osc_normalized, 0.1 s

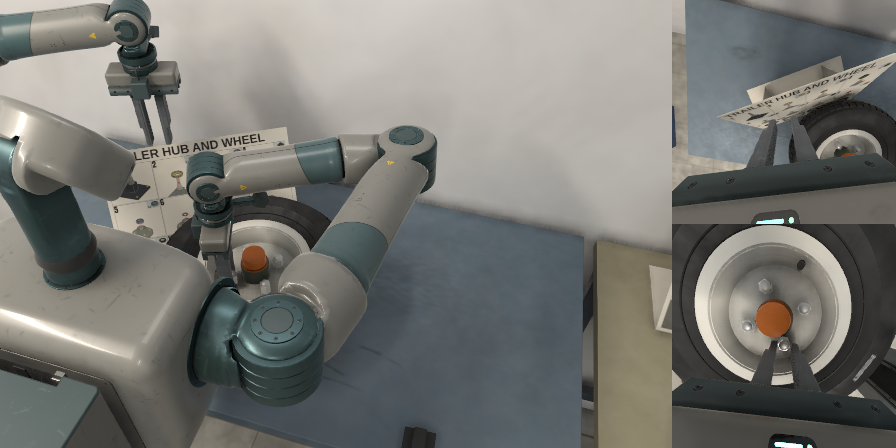R 380 7 159, 0 -1 -100, -95 -33 0, 25. L 560 221 323, 0 0 -100, 34 -94 0, 27. Base. Camera -279 -412 1086, 67 20 -72, 29 -96 1

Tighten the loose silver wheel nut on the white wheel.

[-0.007, -0.010, 0.000, 0.000, 0.000, 0.334, 0.62, 0.000, 0.000, 0.000, 0.000, 0.000, 0.000, 0.58, 0.000, 0.000, 0.000]
